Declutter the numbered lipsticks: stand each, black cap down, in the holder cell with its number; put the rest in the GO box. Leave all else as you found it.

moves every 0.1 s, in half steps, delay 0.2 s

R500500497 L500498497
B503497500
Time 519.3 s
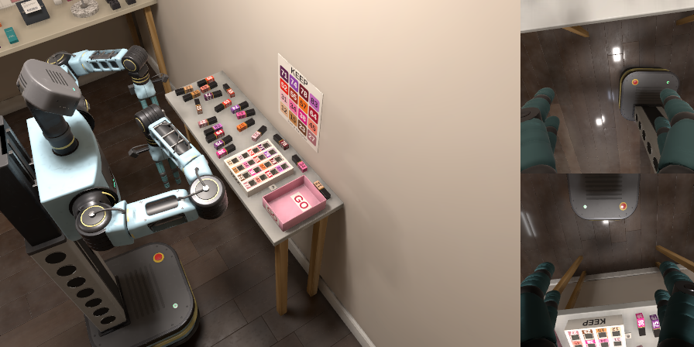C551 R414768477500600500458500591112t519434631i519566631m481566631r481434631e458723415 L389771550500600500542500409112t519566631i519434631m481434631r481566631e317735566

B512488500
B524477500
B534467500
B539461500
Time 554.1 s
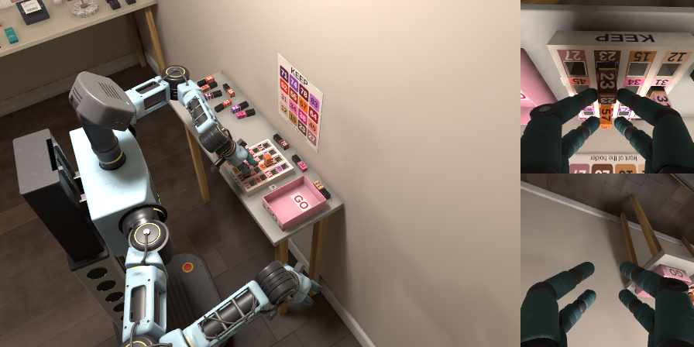C551 R516757371528588538420500560027t519478631i519521631m481521631r481479631e434724316 L479782492542587527446500584018t519517631i519483631m481484631r481516631e419736544

Lt500499500
Lt500501500i500499500m500499500r500501500
Lt500503500i500497500m500496500r500504500
Lt500504500i500496500
Li500498500
Li500499500m500498500r500502500
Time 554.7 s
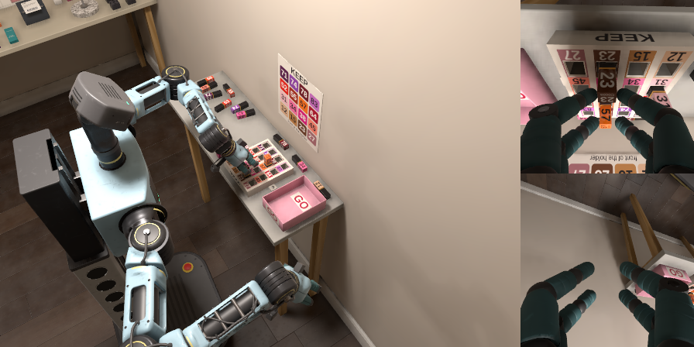C551 R516757371528588538420500560027t519478631i519521631m481521631r481479631e434724316 L479782492542587527446500584020t519518631i519482631m481483631r481517631e419736544

hold
L497494500
L498468503
L502442514499500502500
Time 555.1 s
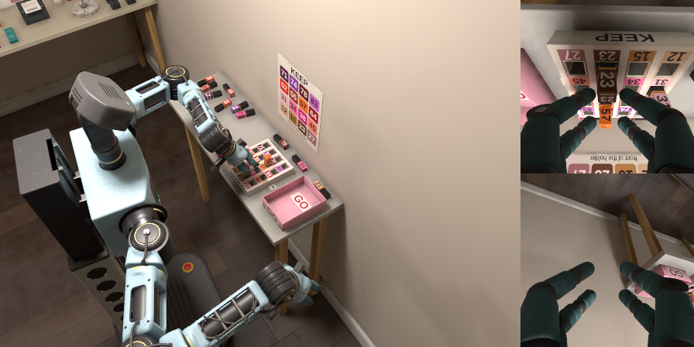C551 R516757371528588538420500560027t519478631i519521631m481521631r481479631e434724316 L479782492542587527446500584025t519521631i519479631m481479631r481521631e419736544

L514442549497500505500
L530462587493500510500
L547488614492500511500
L560502620493502510500
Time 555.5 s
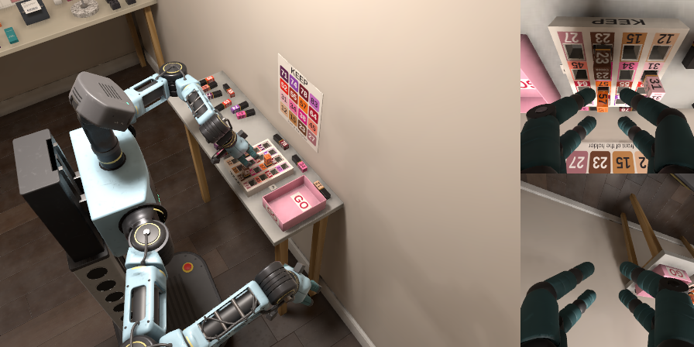C551 R516757371528588538420500560027t519478631i519521631m481521631r481479631e434724316 L480775494541587526446500584025t519521631i519479631m481479631r481521631e418733545

L573508615494502508500e482490512
L580510609495500507500
L583518605497500505500
L576534597497500505500
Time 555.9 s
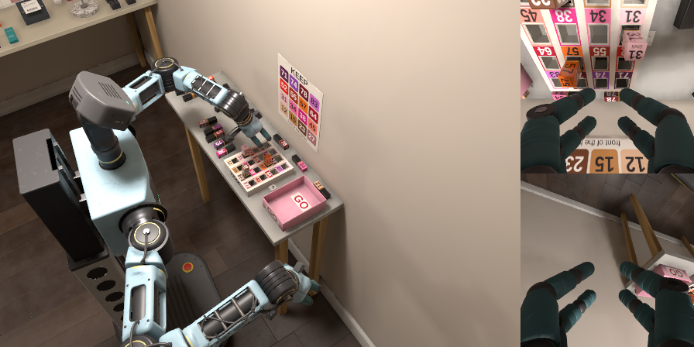C551 R516757371528588538420500560027t519478631i519521631m481521631r481479631e434723316 L492774516535591522447500585025t519521631i519479631m481479631r481521631e412732550

L556552571
L529562539
L508550513
hold
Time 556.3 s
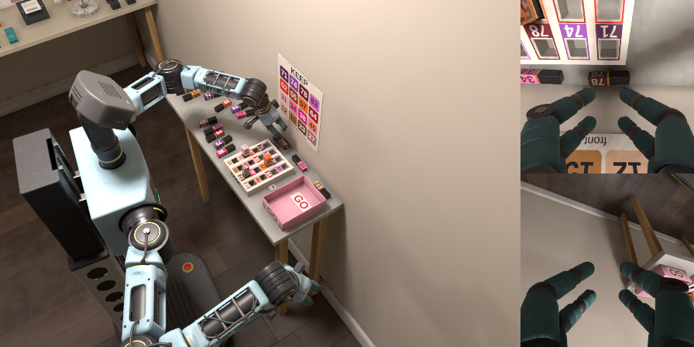C551 R516757371528588537420500560027t519478631i519521631m481521631r481479631e433723316 L504781531531593519447500585025t519521631i519479631m481479631r481521631e415732548

hold
hold
L499500502500500500500
L499500502
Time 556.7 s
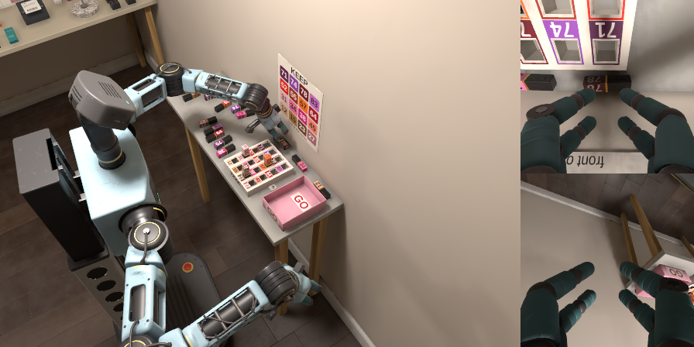C551 R515757371528588538420500560027t519478631i519521631m481521631r481479631e433723316 L504785532532593520447500585025t519521631i519479631m481479631r481521631e415735548

hold
hold
Lt500496502i500502502m500501503r500499503
Lt500475501i500503506m500505506r500495506
Lt500457494i500506508m500508508r500492508
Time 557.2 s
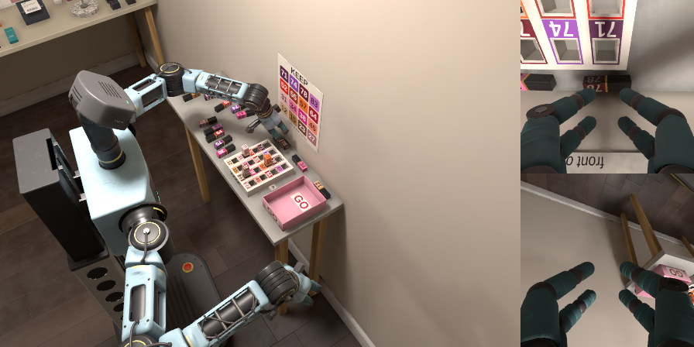C551 R516757371528588538420500560027t519478631i519521631m481521631r481479631e433723316 L504786532532593520447500585025t519521631i519479631m481479631r481521631e415735547

Lt500450484i500510506m500509506r500491506
Li500508503
hold
Lt500489492i500508500m500501500r500499500
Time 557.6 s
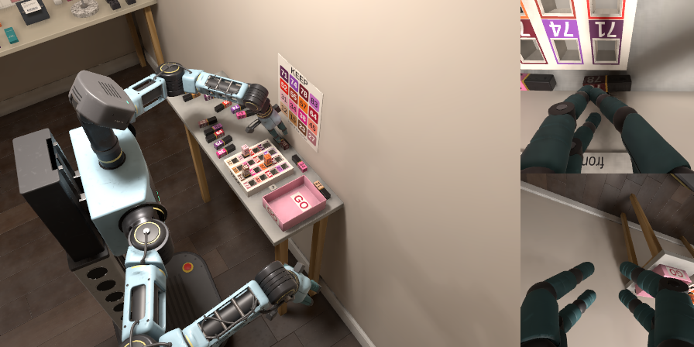C551 R516757371528588538420500560027t519478631i519521631m481521631r481479631e433723316 L504786532532593520447500585000t519484631i519474641m481486639r481514639e415735547

Lt498493494i500517498m500501498r500499499
Lt493502498i500518490m500501490r500499490
Lt487512501i500518477m500503477r500497477
Lt487515501i500512468m500499470r500501469
